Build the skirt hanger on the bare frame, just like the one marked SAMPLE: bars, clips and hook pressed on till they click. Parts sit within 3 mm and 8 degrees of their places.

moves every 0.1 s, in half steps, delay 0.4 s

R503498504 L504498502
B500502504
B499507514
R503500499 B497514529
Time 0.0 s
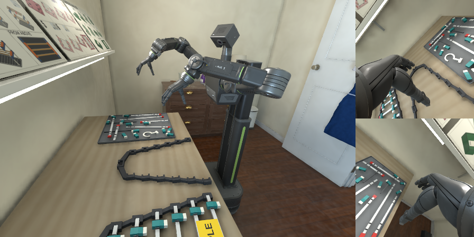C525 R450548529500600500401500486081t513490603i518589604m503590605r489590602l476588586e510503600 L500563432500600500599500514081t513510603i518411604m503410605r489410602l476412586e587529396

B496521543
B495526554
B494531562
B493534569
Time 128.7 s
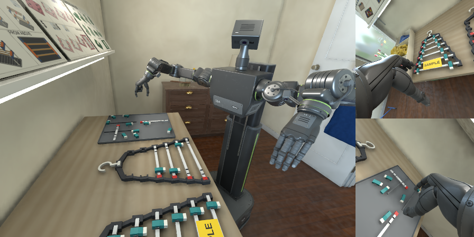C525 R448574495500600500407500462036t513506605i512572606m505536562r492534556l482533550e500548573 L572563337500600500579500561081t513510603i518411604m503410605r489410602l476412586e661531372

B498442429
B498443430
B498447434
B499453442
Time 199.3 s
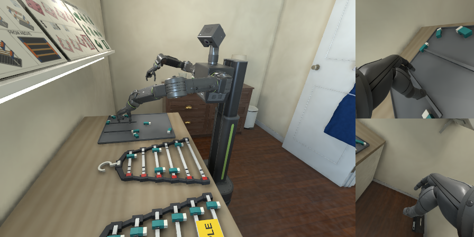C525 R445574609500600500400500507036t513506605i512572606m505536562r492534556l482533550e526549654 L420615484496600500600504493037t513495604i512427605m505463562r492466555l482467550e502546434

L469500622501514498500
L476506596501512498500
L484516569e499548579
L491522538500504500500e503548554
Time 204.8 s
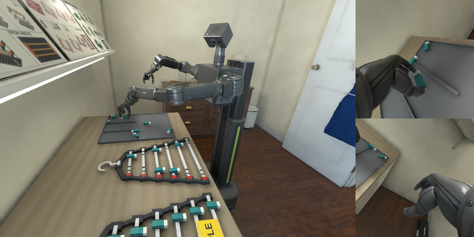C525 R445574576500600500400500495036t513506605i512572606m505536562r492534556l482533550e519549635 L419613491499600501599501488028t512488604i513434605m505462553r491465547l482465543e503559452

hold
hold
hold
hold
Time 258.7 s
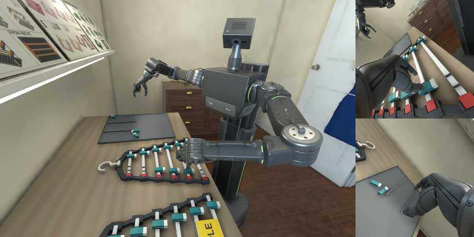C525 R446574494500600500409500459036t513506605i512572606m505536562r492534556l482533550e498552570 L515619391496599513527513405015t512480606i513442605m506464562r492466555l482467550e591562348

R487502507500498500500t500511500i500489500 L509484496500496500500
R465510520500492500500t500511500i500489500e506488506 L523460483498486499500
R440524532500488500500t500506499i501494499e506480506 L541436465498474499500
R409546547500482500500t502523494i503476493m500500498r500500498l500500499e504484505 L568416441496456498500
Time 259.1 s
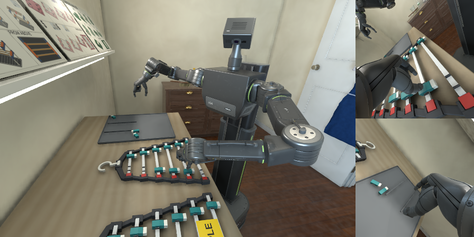C525 R446574494500600500409500459035t513506605i512572606m505536562r492534556l482533550e498552570 L515619391496599513527514405014t512479605i513442605m506464562r492466555l482467550e591562348

R387568560499480502500t500501500i500498500m500500501r499500500l500499500e491492495 L589406422495442497500
R369586569499476502500t501510498i501489498m500501500r500500499e474496484 L603400408495430497500
R362598572501476503500t499491502i499511503m500500501r500500501l500500501e456496472 L611400401496424495500
R360602573501476503500i499507501 L616400396497422494500
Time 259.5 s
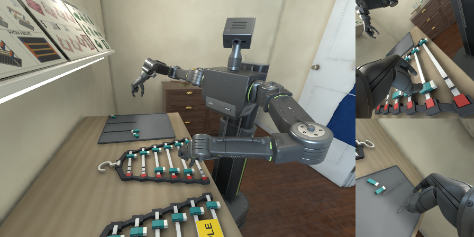C525 R440576497500600500410500456018t513517605i513561605m505536562r492534556l482533550e499551570 L518613388496599512534513407014t512479605i513442605m506464562r492466555l482467550e597558347

R361602574501476503500 L617400394497422494500
R369600569500478504500 L617406394498422492500
R380598563500480504500 L617416394498422492500
R407588548502486505500 L616440396498422492500
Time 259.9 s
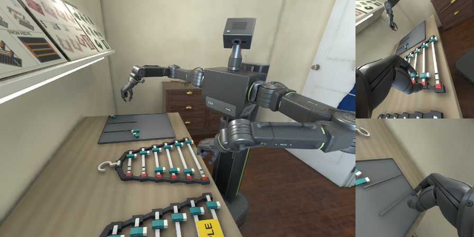C525 R418590508502600500417501444004t514527603i514550604m505537562r492534555l482532550e495549568 L535596372493600506568509427014t512479605i513442605m506464562r492466555l482467550e625549349

R435572533502490505500 L611462398499424493500
R465548520 L597482411499434493500
R485528510e485518469 L580492429499448493500e534510534
R495512504e494502486 L554498454500466496500
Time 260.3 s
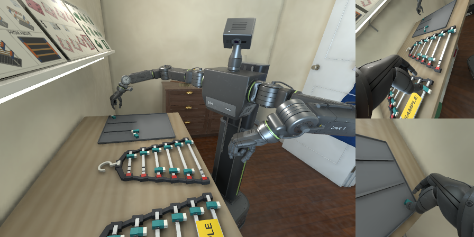C525 R395608520502600499427501432015t513520604i513559605m505536562r492534556l482533550e480549555 L555579354495600501594505467014t512479605i513442605m506464562r492466555l482467550e650547360

L530500473500480496500
R500500500
L505500496
L503500499
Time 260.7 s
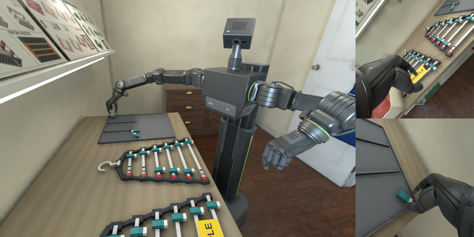C525 R386618524500600499430500429016t513519604i513559605m505536562r492534556l482533550e472554543 L572574338498600500600502507014t512479605i513442605m506464562r492466555l482467550e661548370

hold
hold
R501502498500498500500
R500508496
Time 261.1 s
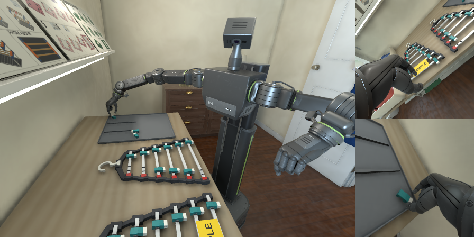C525 R386619524500600500430500429016t513519604i513559605m505536562r492534556l482533550e471554543 L576574334500600500599500516014t512479605i513442605m506464562r492466555l482467550e662548371

R500520496
R502528496
R503526499
R503516499t500502500i500498500
R502506501t500505500i500496500
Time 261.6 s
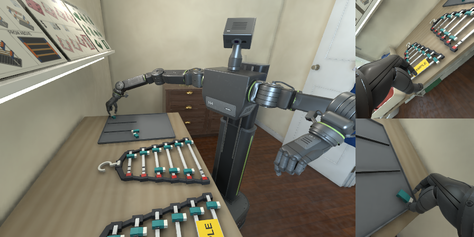C525 R386620524500600500430500428016t513519604i513559605m505536562r492534556l482533550e471554542 L576574334501600500599500516014t512479605i513442605m506464562r492466555l482467550e662548371

R502502501i500496500
Ri500496500
R502500501t500503500i500496500
Rt500503500i500496500
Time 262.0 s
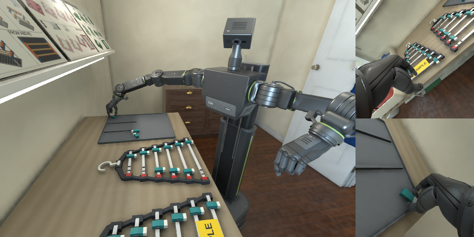C525 R386624523500600500430500428015t513520604i513559605m505536562r492534556l482533550e470557540 L576574334501600500599500516014t512479605i513442605m506464562r492466555l482467550e662548371

Rt500503500i500495500
Rt500501499i500497499
Rt500505499i501493498m500500499r500500499l500500499
R502494501t501510497i502489496m500500497r500500497l501500498
R503484499t501512497
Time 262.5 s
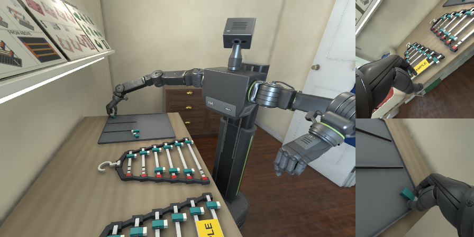C525 R386625524500600500430500428007t513525604i513553606m505536562r492534556l482533550e470557540 L576574334501600500599500516014t512479605i513442605m506464562r492466555l482467550e662548371

R509464496500502500500t501513497i502489497m500500497l501500498
R517450489500506500500m500500497r500500498l500500498
R535446476501514498500t501512497r500500498
R554454463501522498500i501488496m500500497r500500498l500500498
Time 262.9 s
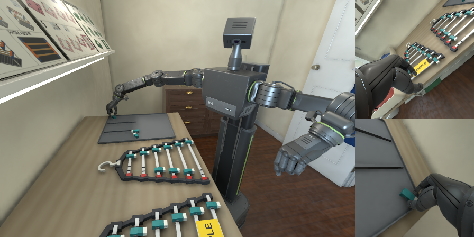C525 R386624524500600500430500428006t513525604i513551605m505536560r492534554l482533549e470557540 L576574334501600500599500516014t512479605i513442605m506464562r492466555l482467550e662548371

R567468450500528500500
R577482441500532500500m500500497r500500498l500501498
R582492435498534499500
R587496430498536499500
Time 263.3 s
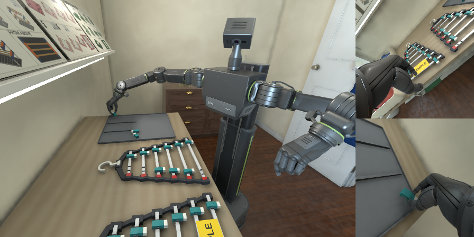C525 R390617521501600501426501432005t513526604i513552606m505536557r492534552l482533547e474552547 L576574334501600500599499516014t512479605i513442605m506464562r492466555l482467550e662548371

R590498428499538497500m500501499r500501498l500501498
R592500429498540499500
R586504432498538499500
R577512441498534499500
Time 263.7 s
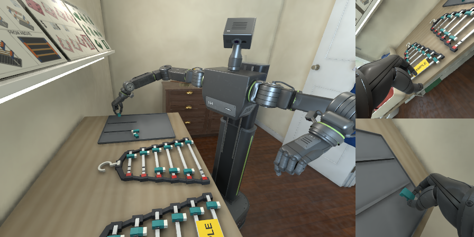C525 R403614511501600501415501448005t513526604i513552605m506536554r492534550l482534545e483549558 L576574334501600500599500516014t512479605i513442605m506464562r492466555l482467550e662548371

R557526456498526499500m500501499r499501499
R540534471498518499500
R521530486
R509520496
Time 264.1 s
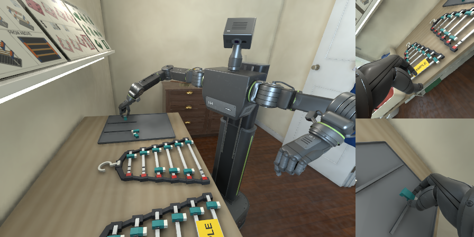C525 R418614498501600500405502469006t513526604i513552605m506537553r492534548l482535543e486550561 L576574334501600500599500516014t512479605i513442605m506464562r492466555l482467550e662548371

hold
R502504501
hold
hold
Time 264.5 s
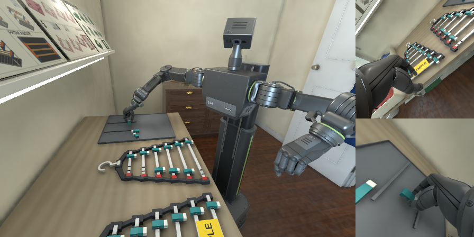C525 R425620493502600500402502479006t513526604i513552605m506538552r491535547l482535543e484550559 L576574334501600500599499516014t512479605i513442605m506464562r492466555l482467550e662548371

hold
R502504501
R502510501498500499500
R502516501
R501516503
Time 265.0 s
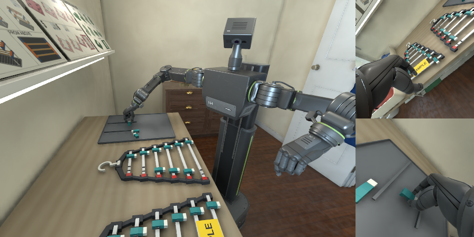C525 R425621493502600500402502479006t513526604i513552605m506538552r491535547l482535543e484550559 L576574334500600500599500516014t512479605i513442605m506464562r492466555l482467550e662548371

R501514503498500499500
R502510501t501508497i502491497r500501500
Rt500503499i500497499
Rt500499500i500501500r500499500
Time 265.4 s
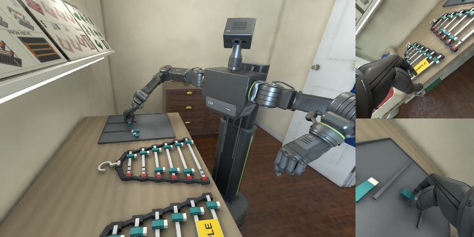C525 R425623493503600499402502479006t513526604i513552605m506538552r491535547l482535543e484550559 L576574334500600500599500516014t512479605i513442605m506464562r492466555l482467550e662548371

Rt500499500i499502500r500499500
Rt500498500i500502500
Rt500498500i500502500
Rt500495500i500505500m500500501r500500501l500500501
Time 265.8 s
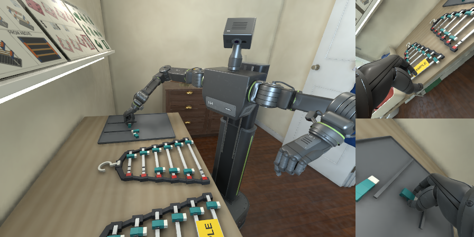C525 R425625493503600498402503479007t513525604i513552605m506538552r491536547l482535543e483551558 L576574334501600500599500516014t512479605i513442605m506464562r492466555l482467550e662548371

Rt500496500m500497503l501498502
Rm500498506r500499505l500498504
Rm500500506r500499504l500499503
Rm500501506
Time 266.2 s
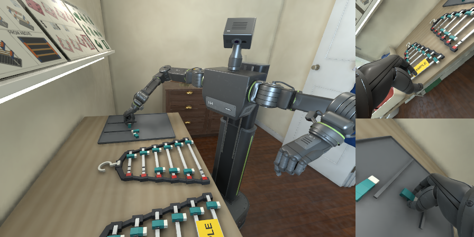C525 R425625493503600498402503479011t513523604i513555606m506538552r491535547l482535543e483551558 L576574334500600500599500516014t512479605i513442605m506464562r492466555l482467550e662548371

Rm500500504r500500502l501500501
Rl501500501
Rm500500502r500500502
Rr500500502l500500501
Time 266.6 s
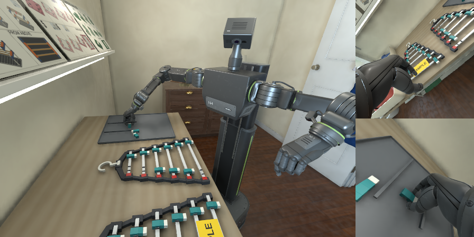C525 R425625493503600498402503479016t512520604i513559606m506537558r491534552l482533547e483551558 L576574334500600500599500516014t512479605i513442605m506464562r492466555l482467550e662548371

Rl500500501
Rr500500502l500500501
R501494503l500500501
R501486503t500497500i500502500l500500501
R502466501499498502500t500492500i500508500
R500450500499496502500t500487500i500513500l501500501
R501450498500484500500t500488500i500512500
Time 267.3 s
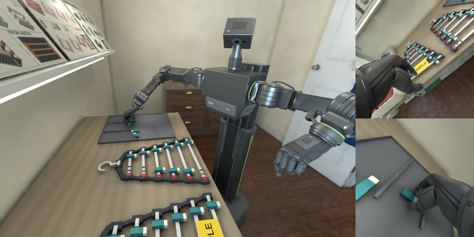C525 R425625493503600498402503479016t512520604i513559606m506537562r492534555l482533548e483551558 L576574334500600500599500516014t512479605i513442605m506464562r492466555l482467550e662548371

R500460500500472500500
R503478499500454500500
R503490499501440503500
R503496499501430503500
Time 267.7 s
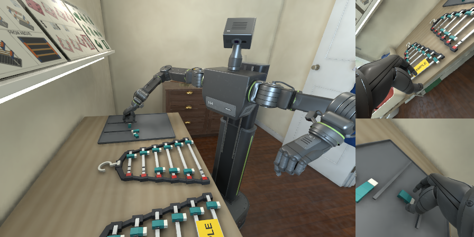C525 R425620493502600498402502478026t512513604i513566606m506537562r492534556l482533549e485550560 L576574334501600500599500516014t512479605i513442605m506464562r492466555l482467550e662548371

R501498498499426502500
R500498500499424502500
R501498498499422502500
R501498498499422502500
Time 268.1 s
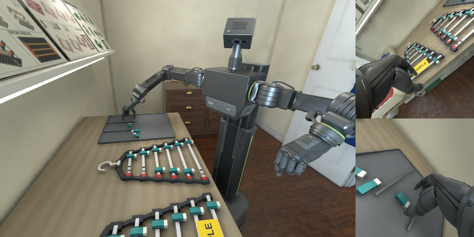C525 R425615492503600499411502455037t512505604i513573606m506537562r492534556l482533550e487550562 L576574334500600500599500516014t512479605i513442605m506464562r492466555l482467550e662548371

R504498497499422502500
R504498497499422502500
R504498497499422502500
R504500497499426502500
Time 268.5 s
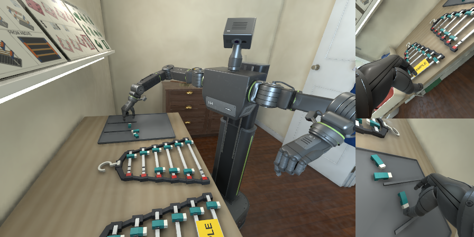C525 R425615492502600501440502420037t512505604i513573606m506537562r492534556l482533550e487549562 L576574334500600500599500516014t512479605i513442605m506464562r492466555l482467550e662548371

R501504498499434502500
R501512498499450502500
R503522499499466502500e476500473
R502522501
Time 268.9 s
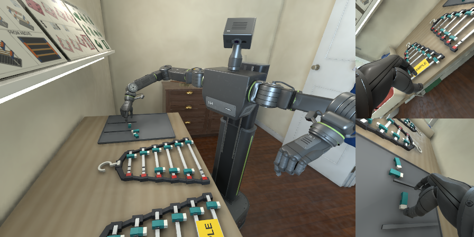C525 R426615492501600501483501401037t512505604i513573606m506537562r492534556l482533550e482550558 L576574334501600500599500516014t512479605i513442605m506464562r492466555l482467550e662548371

R502514501500492500500
hold
R502502501
hold
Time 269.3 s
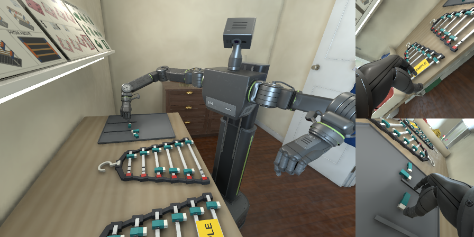C525 R426617491500600501517501401037t512505604i513573606m506537562r492534556l482533550e478550552 L576574334500600500599500516014t512479605i513442605m506464562r492466555l482467550e662548371

hold
hold
R503504504
R503510504497500501500
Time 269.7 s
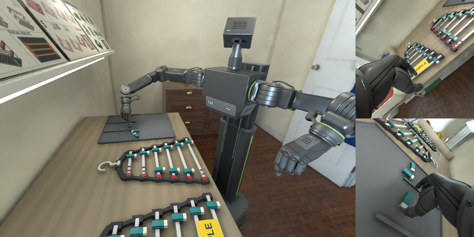C525 R426619491500600501520501402037t512505604i513573606m506537562r492534556l482533550e476550551 L576574334501600500599500516014t512479605i513442605m506464562r492466555l482467550e662548371

R503522504
R501530503
R502526501
R502516501t500504500i500499500
R502508501t500506500i500497500
hold
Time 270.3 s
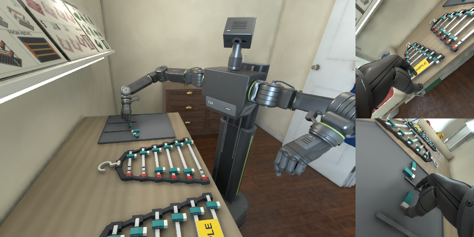C525 R426621491500600500520500402037t512505604i513573606m506537562r492534556l482533550e476551550 L576574334500600500599500516014t512479605i513442605m506464562r492466555l482467550e662548371

Rt500504500i500497500
Rt500504500i500496500
hold
Rt500504500i500496500
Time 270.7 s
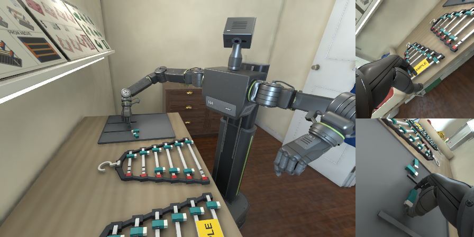C525 R426625492500600500520500402034t512508604i513573606m506537562r492534556l482533550e476552549 L576574334501600500599500516014t512479605i513442605m506464562r492466555l482467550e662548371

Rr500500499
Rt501510499i501490499m500500497r500500498l500500498
R502492501t501515498i501485498r500500497
R503484499
R504464493500502500500t501516497i501484497m500500497r500500498l501500498
R508448481500508500500r500500498
R514444456500520500500i502484498m500500497r500500498l501500498
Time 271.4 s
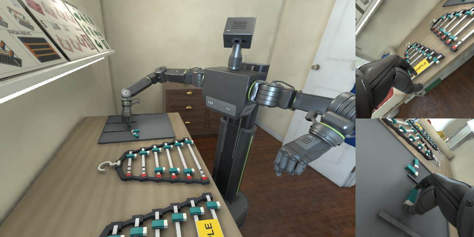C525 R426625492500600500520500402028t512513605i513569606m506537562r492534555l482533550e476552549 L576574334501600500599500516014t512479605i513442605m506464562r492466555l482467550e662548371

R521454430500532500500m500500497r500500498l500500498
R530472400500544500500
R535486383500552500500m500500498r500500498l500500498
R538492377498554499500m500500498r500500498e475490466 Le501500498
